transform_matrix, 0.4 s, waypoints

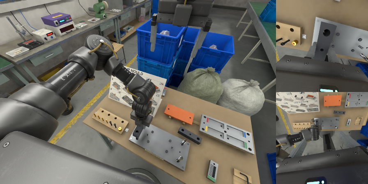R 458 13 588, 0 0 -100, 0 -100 0, 110. L 402 87 129, 0 0 -100, -19 -98 0, 36. Base. Camera 126 23 756, 63 19 -76, 29 -96 0
right matrix: 1.000 0.000 -0.001 0.458 0.000 -1.000 0.000 0.013 -0.001 0.000 -1.000 0.588; gripper: 0.110
left matrix: 0.981 -0.192 0.003 0.402 -0.192 -0.981 0.002 0.087 0.003 -0.002 -1.000 0.129; gripper: 0.036
base: 0.000 0.000 0.000

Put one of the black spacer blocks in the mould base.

right matrix: 1.000 0.001 0.001 0.457 0.001 -1.000 0.000 0.013 0.001 0.000 -1.000 0.588
left matrix: 0.981 -0.192 0.004 0.401 -0.192 -0.981 0.001 0.087 0.003 -0.002 -1.000 0.124; gripper: 0.000
base: 0.000 0.000 0.001
